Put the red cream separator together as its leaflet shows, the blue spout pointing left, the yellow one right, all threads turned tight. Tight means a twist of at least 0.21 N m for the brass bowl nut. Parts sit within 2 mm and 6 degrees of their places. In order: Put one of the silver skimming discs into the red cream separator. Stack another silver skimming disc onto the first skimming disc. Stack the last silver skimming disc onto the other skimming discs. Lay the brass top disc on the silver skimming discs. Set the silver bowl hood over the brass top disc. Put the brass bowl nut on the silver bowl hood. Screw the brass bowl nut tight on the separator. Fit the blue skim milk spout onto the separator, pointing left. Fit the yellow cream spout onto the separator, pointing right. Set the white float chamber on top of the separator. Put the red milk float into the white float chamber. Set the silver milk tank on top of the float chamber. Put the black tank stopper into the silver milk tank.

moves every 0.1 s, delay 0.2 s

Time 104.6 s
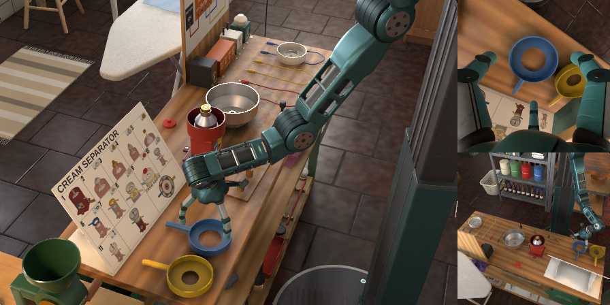C541 R488799525500600500461500408134t500424653i565538653m435538653e541725531

R500520500e500520500
R500516500e501521501
R500508500e502517501
hold
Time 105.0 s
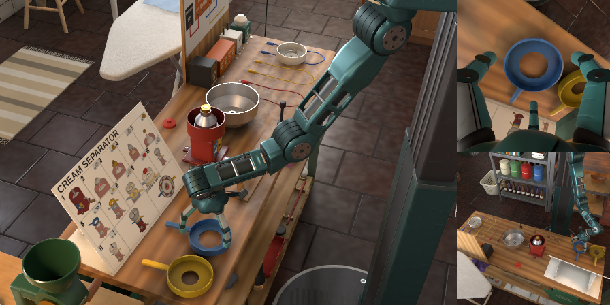C541 R488808525500600500461500408134t500424653i565538653m435538653e541733531

hold
hold
hold
R500508500
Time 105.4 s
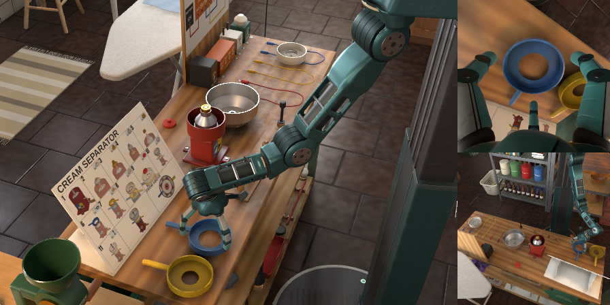C541 R488809525500600500461500408134t500424653i565538653m435538653e541737531

R500515500
R500516500
R500513500
R500509500
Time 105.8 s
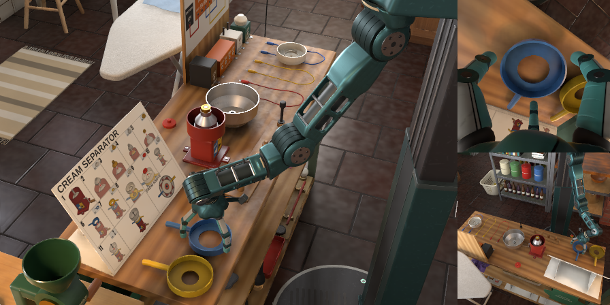C541 R488813525500600500461500408134t500424653i565538653m435538653e540737530

R500506500
hold
hold
hold
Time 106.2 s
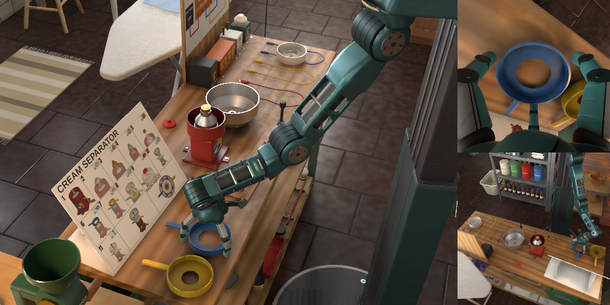C541 R488817525500600500461500408134t500424653i565538653m435538653e538735530

Rt500506500i496498500m504497500
Rt500511500i491495500m509495500
Rt500503501i497498501m504498501
Rt500507501i490494502m510494502
Rt500512501i483490502m517490502
Rt500517501i478487501m523487501
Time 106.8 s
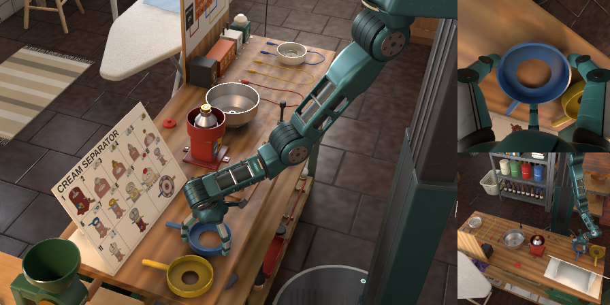C541 R488817525500600500461500408121t500431653i560534653m440535653e538735530

hold
hold
hold
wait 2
R500501500
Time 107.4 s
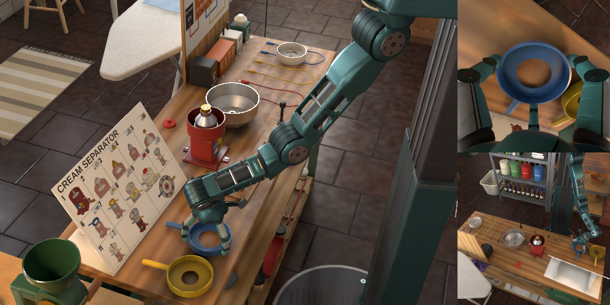C541 R488817525500600500461500408117t500433654i558534654m442534654e538735530

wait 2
R500492504500498500500
R499481511500495500500
R498470523500490500500
R498464535500486500500
R499462543500484500500
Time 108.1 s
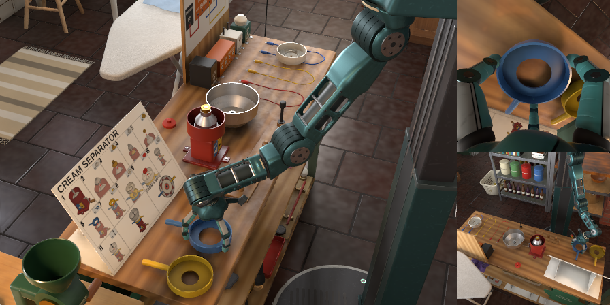C541 R487813527500600500464500407117t500433654i558534654m442533654e541737531

R498463546500484500500
R497465547500483500500
R496466547501483500500
R497467548501483500500
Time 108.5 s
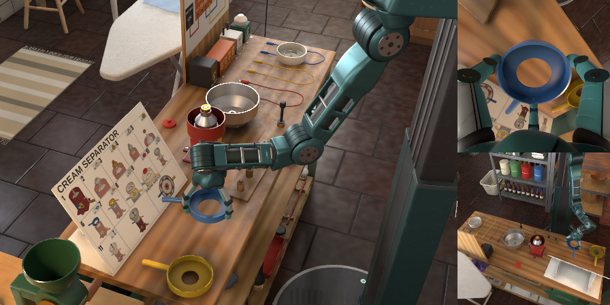C541 R487798543500600499485499401117t500433654i558534654m442533654e549743540

R497467548501483500500
R497468548501483500500
R497468548500483500500
R497468549500484500500
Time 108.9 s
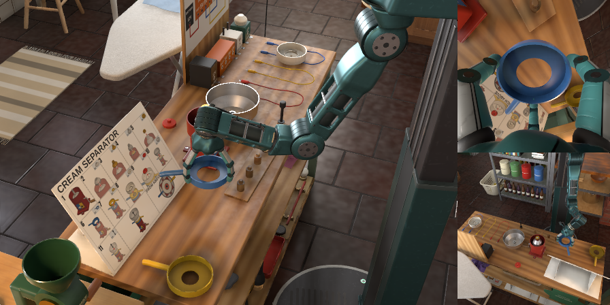C541 R485784563500600500509500400117t500433654i558534654m442533654e551744547

R497468549501484500500
R497470549501483500500
R497472550500483500500
R497474552500483500500
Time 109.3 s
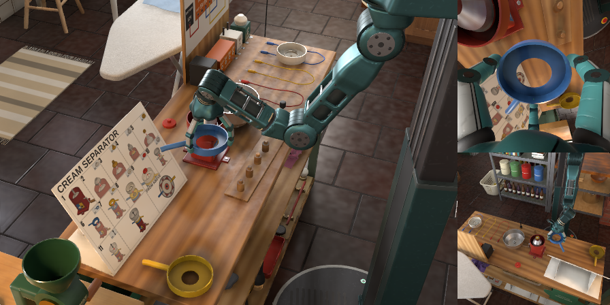C541 R484771584500600500533499406117t500433654i558534654m442533654e548743555

R497477553500483500500
R497486552501484501500
R498497547501486501500
R499507531500490500500
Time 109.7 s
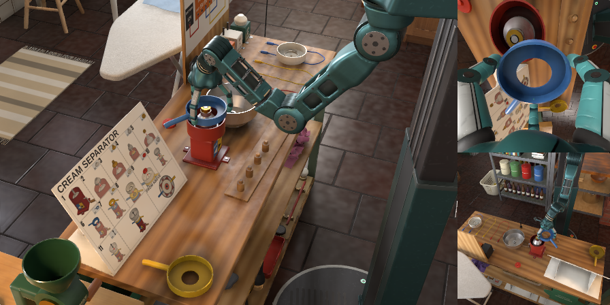C541 R483760605501600499555499417117t500433654i558534654m442533654e543738568

R500511514500493500500m520489500
R500510503
R500506500500498501500
R500503499
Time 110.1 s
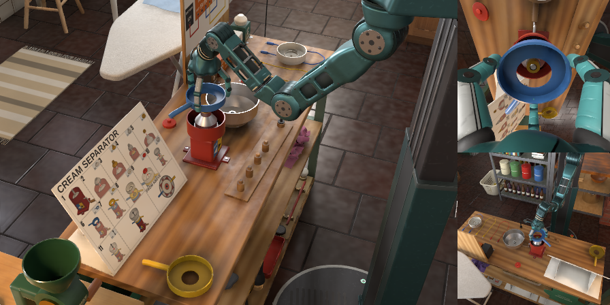C541 R483762620501600500568499427117t500433654i558534654m442533654e543735575

hold
hold
Rm520490500
Rm520490500
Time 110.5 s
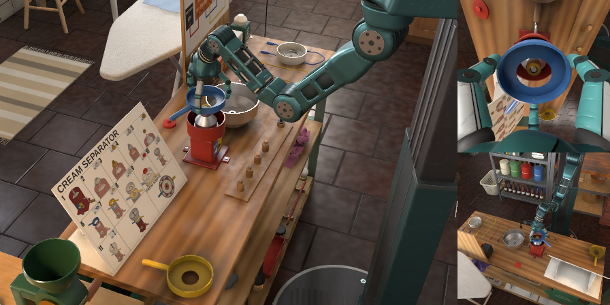C541 R483764620500600500570500428117t500433654i558534654m442533654e544736575

Rm520490500
R500501500m520490500
R500507500m520490500
R500515500m520490500
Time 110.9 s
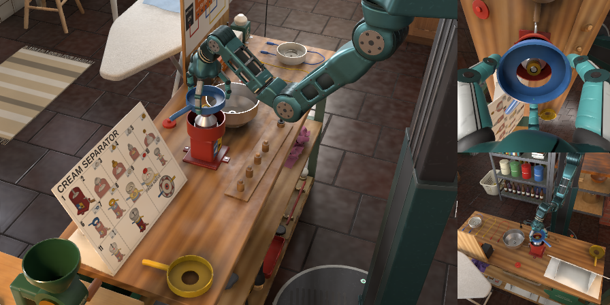C541 R482763620500600500569500428117t500433654i558534654m442533654e544736575

R500522499m520490500
R500525499m520490500
R500523500m520490500
R500519500m520490500
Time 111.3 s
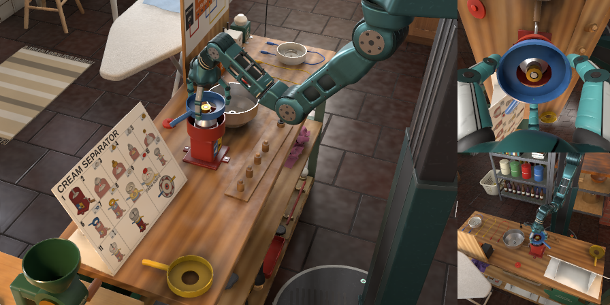C541 R482771619500600499569499428117t500433654i558534654m442533654e546737574

R500513500m520490500
R501508500m520490500
R500504500m521490500
Rm521490500
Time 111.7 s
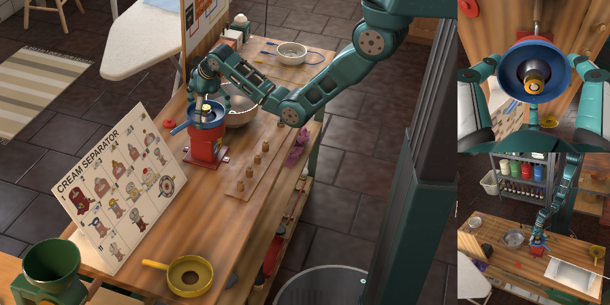C541 R482778620500600500569500428117t500433654i558534654m442533654e548739573

Ri479487500m521490500
Ri479487500m520491500
Ri479487500m521491500
Ri479487500m521491500
Rt500511501i484490501m516493501
R500501500500501499500t500504501i495497501m505498501
Rt500499500i501500500m499500500
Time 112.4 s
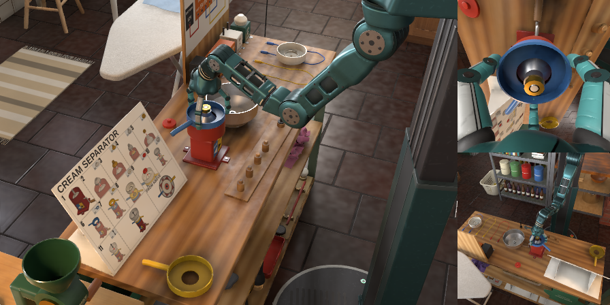C541 R482778620500600500569500428117t500433654i558534654m442533654e548739572

R500501500500501500500t500499500i501501500m499501500
R500500500500502500500t500498500i501501500m499501500
R500492500t500498500i502501500m498501500
R500485500500503500500t500498500
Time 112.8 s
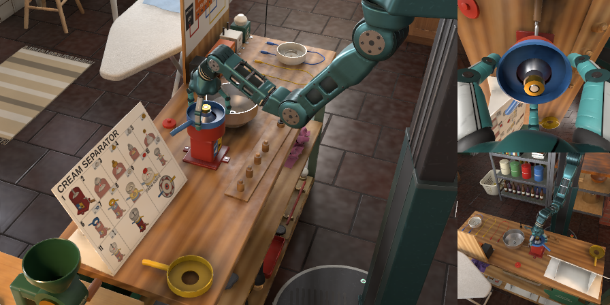C541 R482779620500600500568500427121t500431653i560535654m441534653e548739572

R500486500500506500500
R500492500500510500500t500497500i501501500
R500496500500523500500t500498499i501500499m498501499
R500499499500535499500
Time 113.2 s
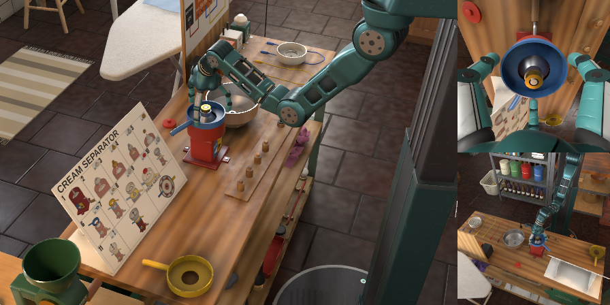C541 R483774619500600500563500423125t500429653i562536654m439535654e547738573

R499499499500542499500i501501499m498501499
R499500500500541500500
R499501501501530500500
R500505500501517500500
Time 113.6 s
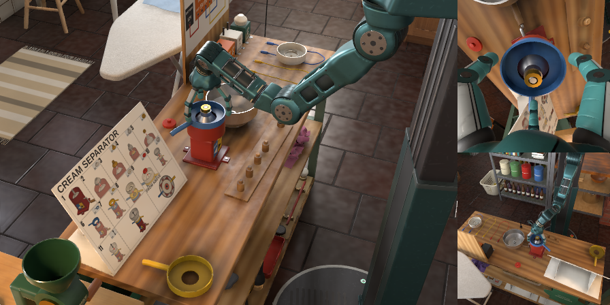C541 R483773619500600500518500402128t500427653i563536653m437536653e542735572

R500511500500508500500
R501515500t500504500i498499500m502499500
R501511500500502500500t500506500i496498500m504498500
R501505500m504498500
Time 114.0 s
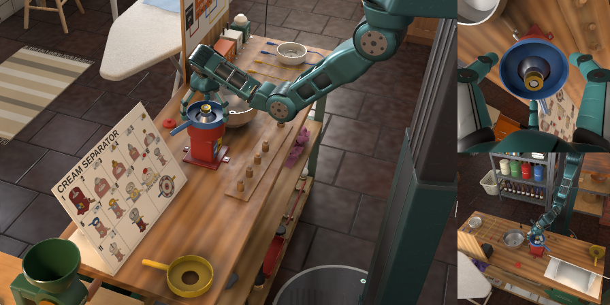C541 R482777620500600500495500400129t500427653i563536653m437536653e539733572

R500501500500501500500i496498500m504498500
R500500500500501500500t500497500i496498500m501500500
R500500500500502500500t500500501i496498501m505497501
R500500500500500500500t500509501i488493501m514492501
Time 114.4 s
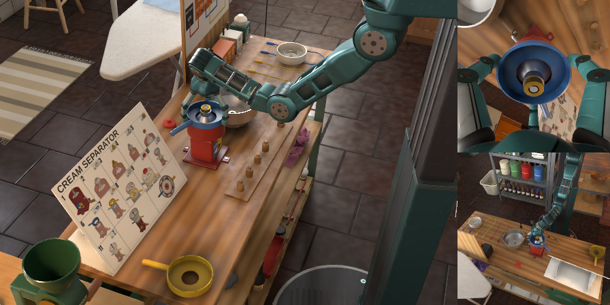C541 R483779620500600500493500400121t500432652i560534653m440535652e539733572

R500500501500489500500t500517501i479488501m523487501
R500500501500477500500t500518501i476486500m525486500
R500500500500471500500
R500500500500472500500
